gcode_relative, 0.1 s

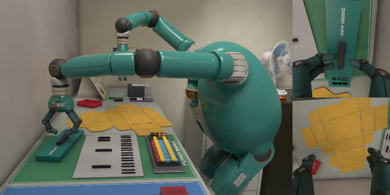R 465 -130 211, 0 0 -100, 0 100 0, 126, tips 0 -75 146, 12 74 147, -12 74 147. L 684 235 45, 1 0 -100, 98 -18 1, 29, tips 0 24 129, 12 -22 130, -12 -22 131. Base. Camera 487 1155 386, -11 -97 -22, -99 10 3

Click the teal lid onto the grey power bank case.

T2 G91 G1 X0.0 Y0.1 Z-3.0 A0.0 B0.0 C0.0 S28.5
